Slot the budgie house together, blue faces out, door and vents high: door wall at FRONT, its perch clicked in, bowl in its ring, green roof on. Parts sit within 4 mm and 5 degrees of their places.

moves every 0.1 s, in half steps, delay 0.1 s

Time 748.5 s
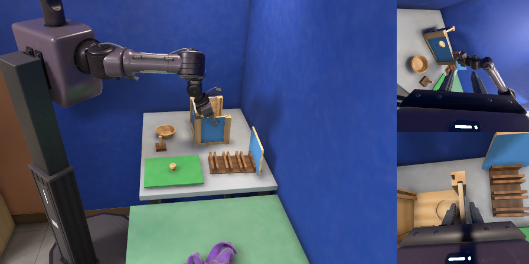C533 R525696570547588506512500401032e495595501 L433645595595529485525406475040e298657601

R498476498
R498456498500498500500
R504434491496492501500
R517422482491484504503
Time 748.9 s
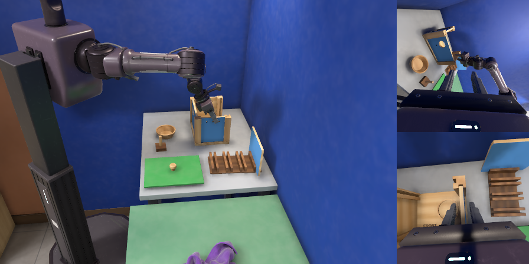C533 R525689569547588507514500401032e495594499 L433645595595529485525406475040e298657601

R532440467484470510500
R545470454476456513500
R552490448475450516500
R554496448477448515500e497492484
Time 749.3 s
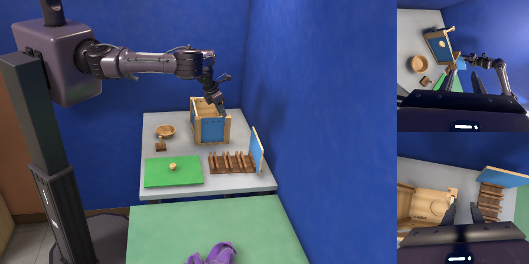C533 R534678561538592505539489409035e494590490 L433645595595529485525406475040e298657601

R554498448479446515500e496490489
R552498448481444516500e500496500
R550496446483446516500e502496508
R550498446485446515500
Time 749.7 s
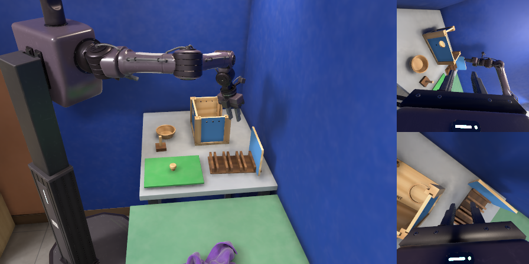C533 R548678548523597503578484439035e493588487 L433645595595529485525406475040e298656601

R552498448487444515500
R552498448489444517500
R552498448491444516500
R549502451493446516500
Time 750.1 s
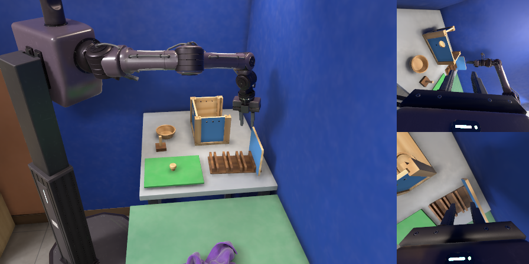C533 R561679536509600502597492479035e495588496 L433645595595529485525406475040e298656601

R540508457495454513500
R532512467496464509500
R519516482499478504500
R507520492500490502500e495540544
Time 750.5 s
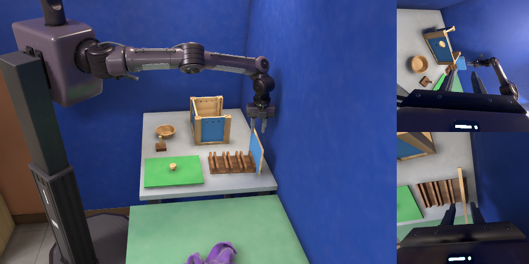C533 R569682530500600500600500506035e495595514 L433645595595529485525406475040e298656601

R499514494e497528525
Re496510509
Re497504505
hold
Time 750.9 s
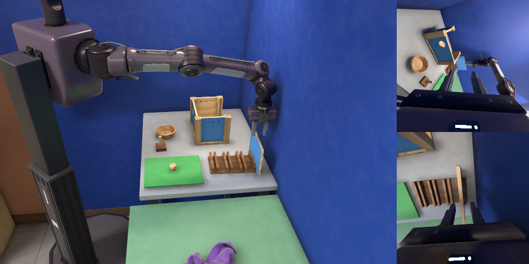C533 R569685529499600500600501508035e495598516 L433645595595529485525406475040e298656601

hold
hold
hold
R491496498
hold
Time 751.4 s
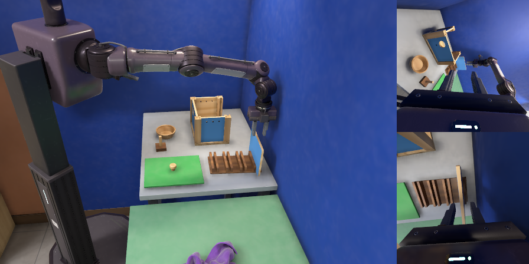C533 R569684529500600500600500507035e495597515 L433645595595529485525406475040e298657601

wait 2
R494498499
hold
R492506500
R491522498
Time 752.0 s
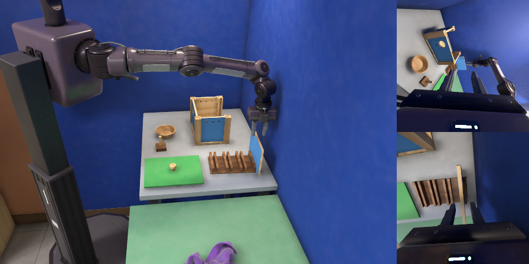C533 R569684529500600500600500507035e495597515 L433645595595529485525406475040e298657601

R493536497
R494540499
R494538501
R496534499
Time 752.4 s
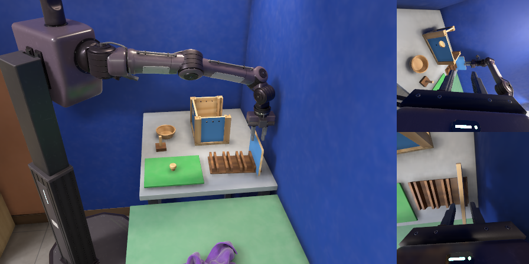C533 R568692529499600500600501507035e494602516 L433645595595529485525406475040e298657601

R496522499
R494508499
hold
hold
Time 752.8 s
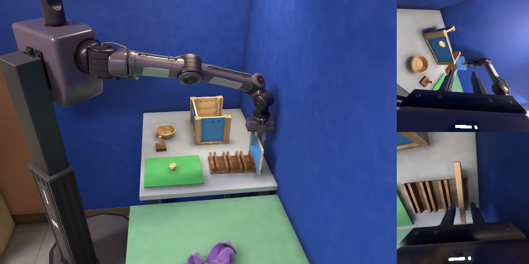C533 R569698529499600500600501507035e494606518 L433645595595529485525406475040e298657601

R496496499500500498465
hold
hold
hold
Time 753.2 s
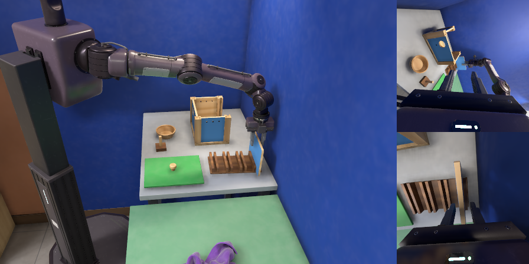C533 R569698529500600500600500507035e494606517 L433645595595529485525406475040e298657601

hold
hold
hold
hold
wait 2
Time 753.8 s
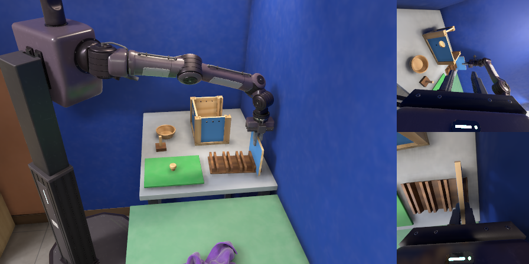C533 R569698529500600500600500507009e494606517 L433645595595529485525406475040e298657601

R494474499e502488500
R493446497e505470493
R493414497
R494392499
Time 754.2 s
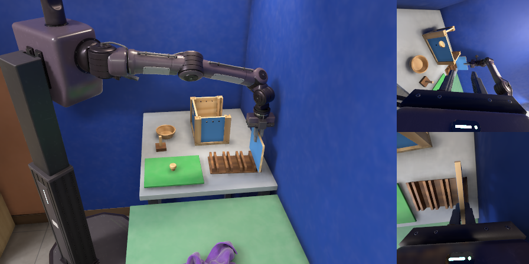C533 R569687529500600500600500507009e495599515 L433645595595529485525406475040e298656601

R490378500502502500500
R486380501500506500500
R476392511500520500500
R465410526500536502500
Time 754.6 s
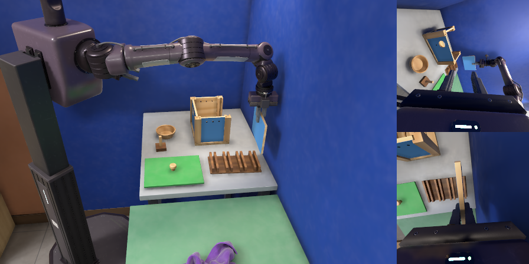C533 R568665529501600500600499503009e495587511 L433645595595529485525406475040e298656601

R456440534500546502500
R453470537500552500500
R453486537500552500500
R455494538500554500500
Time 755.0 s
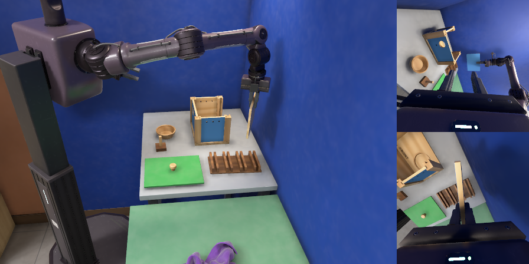C533 R558654538500600500593500463009e493577502 L433645595595529485525406475040e298656601

R459500539500554500500
R459500539500552502500
R461498539502554502500
R465498538502554500500
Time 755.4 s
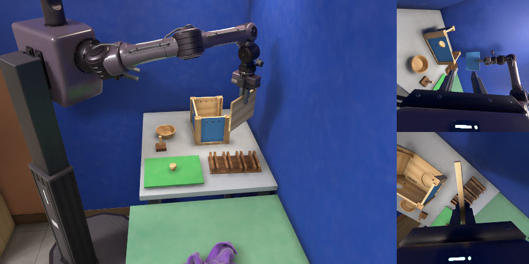C533 R551654546500600500574500432009e493577500 L433645595595529485525406475040e298656601

R467498538500554500500
R468498540500554500500
R470498541500552500500
R474498540500552500500
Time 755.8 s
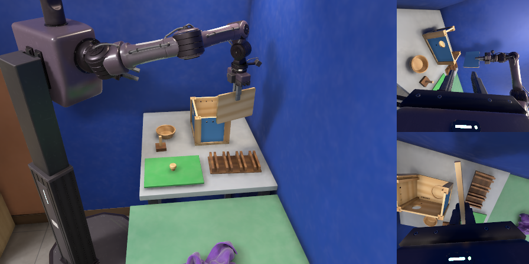C533 R544654556500600500535500406009e493577502 L433645595595529485525406475040e298656601

R476496540500554500500e498494531
R478498540500554500500e497488533
R480498541500552500500e495488536
R482498541500554500500e496494538
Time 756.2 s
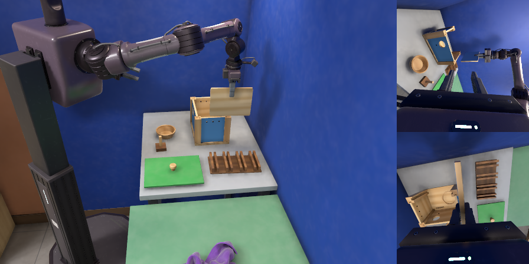C533 R540654564500600500500500400009e493575506 L433645595595529485525406475040e298657601

R484498540500554500500e496498540
R484496540500554500500e495496542
R486498542500554500500e493498544
R488498541502552500500e496504546
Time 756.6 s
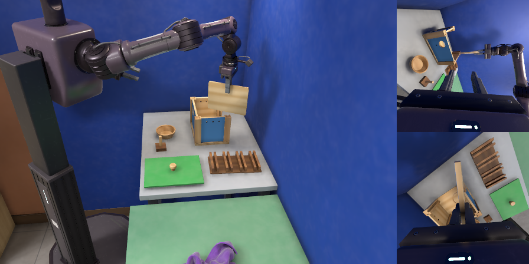C533 R537655574500600500454500411009e492574516 L433645595595529485525406475040e298657601

R491498543502552500500e492502549
R493498542500554500500e489504553
R494498540500554500500
R495498542500552500500
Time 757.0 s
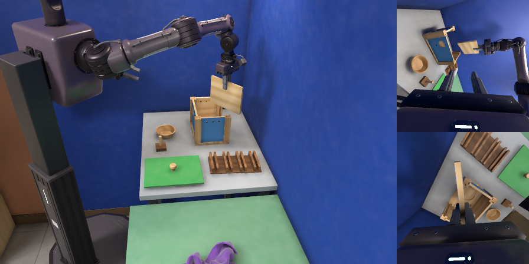C533 R536655584500600501422500437009e490575526 L433645595595529485525406475040e298656601

R499498541500552500500e479510566
R499498541500552500500e474510571
R500500539500550498500e473516567
R499506535500544498500e473524563
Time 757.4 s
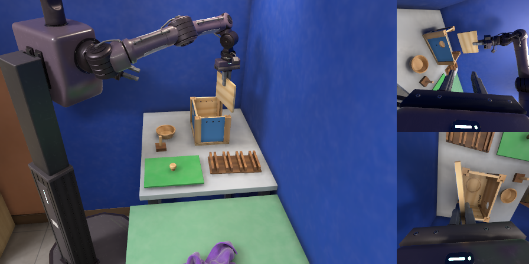C533 R537656594500600500404500472009e485577539 L433645595595529485525406475040e298657601

R499514523502530500500e479526547
R496518509502516500500
R496512499
R497504495500502500500
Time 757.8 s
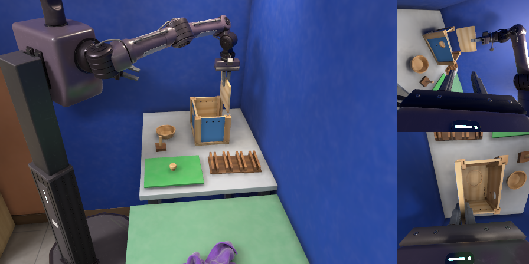C533 R537659598500600501401500487009e484580543 L433645596595529485525406475040e298657601

hold
hold
hold
hold
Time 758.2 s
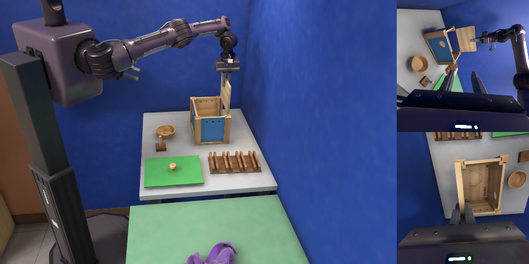C533 R537659598500600501401500488009e483581544 L433645595595529485525406475040e298657601

hold
R496498493
hold
hold
hold
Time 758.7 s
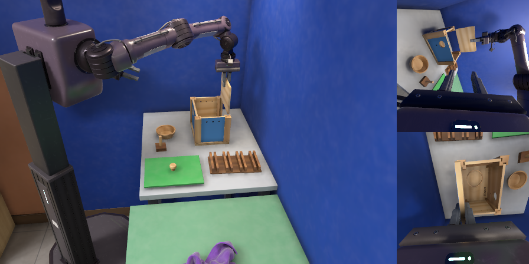C533 R537659597500600501401500488009e483581544 L433645595595529485525406475040e298657601

R493504497
R491510498498500500500
R493516495
R493518497
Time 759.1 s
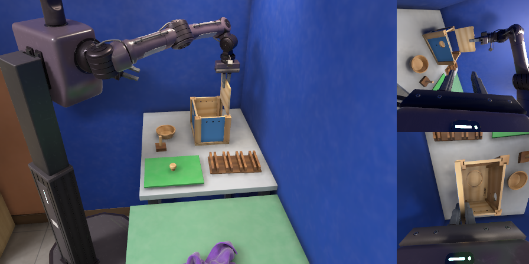C533 R537662598500600500401500487009e483583545 L433645595595529485525406475040e298657601

R495528495
R495540495
R495560497
R495578497
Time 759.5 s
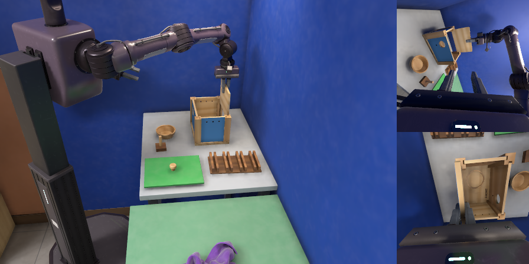C533 R537669597500600500401500488009e484586545 L433645595595529485525406475040e298657601

R495586497
R495584497
R495570497
R495554497
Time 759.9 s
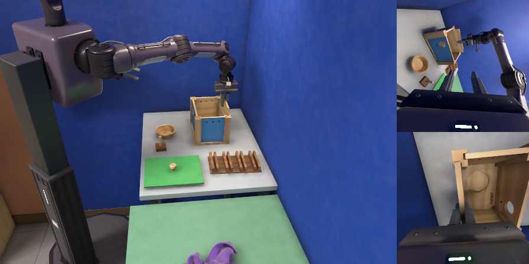C533 R537691597499600500401499488009e482600548 L433645595595529485525406475040e298657601

R495534497
R495520497502500498523
R495508495
R495500495500500500500
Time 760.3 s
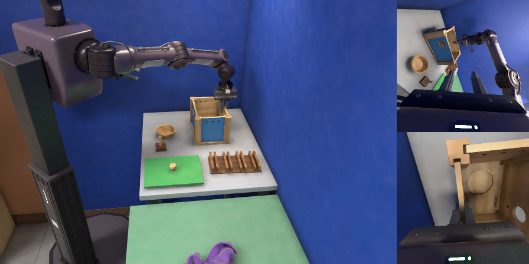C533 R537696598500600501401500488009e481604549 L433645595595529485525406475040e298657601

hold
hold
hold
hold
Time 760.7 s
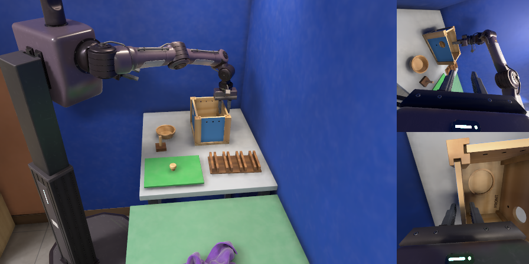C533 R537697598500600500401500488032e480605550 L433645595595529485525406475040e298657601

hold
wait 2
R495474495 L519504504502500502460
R492450493 L545510509503500503500
R483432489502502502500 L568514514506500507500
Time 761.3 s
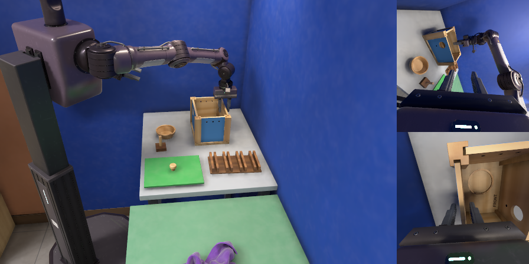C533 R537693598500600500401500488032e481603549 L436646596594530486526407474040e300658602

R472420484506504501508 L585520517508500509500
R458430476510504498500 L583518515508500507500
R445456471512504499500 L570516512508500507500
R436472471514506499500 L562514513508500507500e576500512
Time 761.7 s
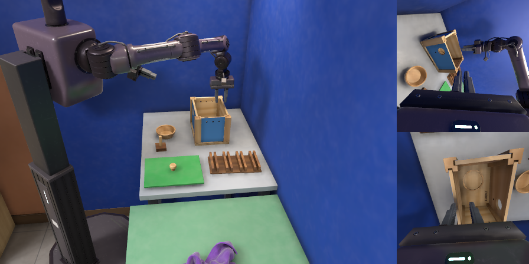C533 R529678593501600507400502491032e493589525 L456651600592537487531410469000e324662608

R428480470516506499500 L565516517506500507500e580496510
R415486465518508500500 L578522520508500509500
R406490461520510500500 L591524524510500510500
R399498456524510499500 L601528521511500512500
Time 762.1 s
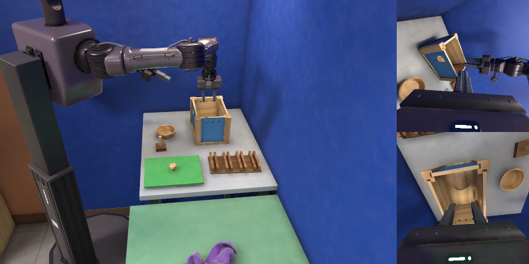C533 R512674586504598521400505498040e495590499 L474656605589544489537415463000e343660611

R392508454527508500500 L605534523511502514500
R390520452525508501500 L601542523514502517500
R390530454525510501500 L591550524517502521500
R392538456525508501500 L565558519519504521500
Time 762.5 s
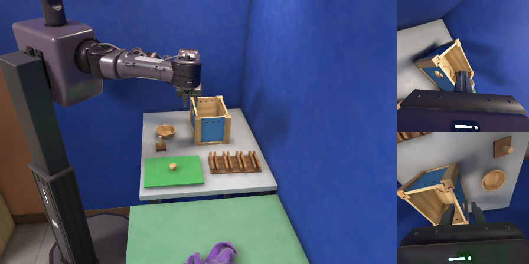C533 R492677576507592538400505506040e491594481 L495664609584554492546423455000e360653614

R397544457525508503500 L542562514516504517500
R399552458525508503500 L518554508508502510500
R406558461523506501500 L503538503503500505500
R421560466519504502500 L496520501
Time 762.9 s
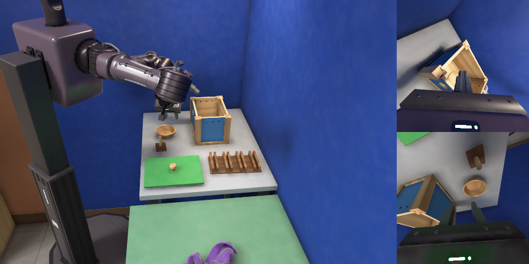C533 R467690566509583555401501514040e481598461 L504677611576564496553434447000e374644613

R441558472515504501500
R466550483510502500500
R486538493
R496520499
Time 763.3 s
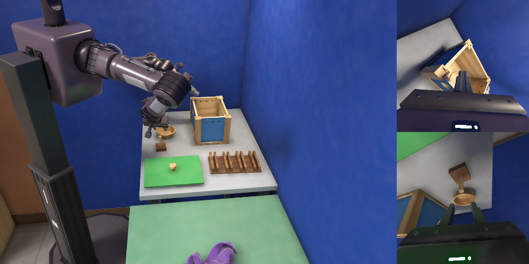C533 R459701561510579561401500516040e483601464 L504678611576565496553434447000e374644613

hold
hold
hold
hold
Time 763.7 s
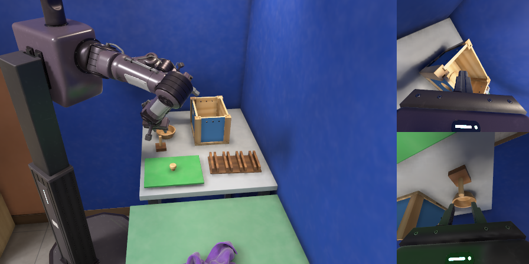C533 R459701561509579561401499516040e483601464 L504678611576565496553434447000e374644613

hold
R501500504
hold
hold
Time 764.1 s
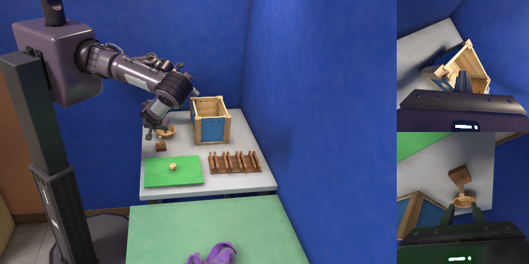C533 R460702562509579561401499516040e483601464 L504678611576565496553434447000e374644613

R496498501
hold
L496498501
R498514498
R498534498
R496546501
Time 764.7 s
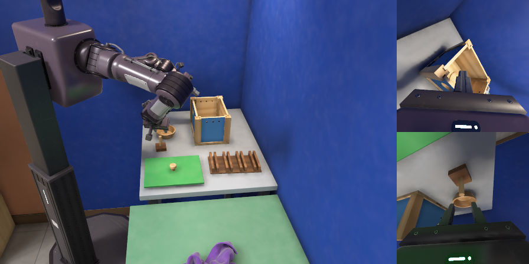C533 R460704562509579561401499516040e485603467 L504678611576565496553434447000e374644613

R496552499e513532530
R498548498e507532523
R498538498
R498522498
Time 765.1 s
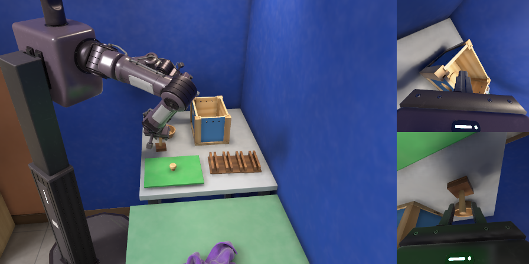C533 R460715562509579561401499516040e487610473 L504678611576565496553434447000e374644613

hold
hold
R496498499500500500460
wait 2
R498498500
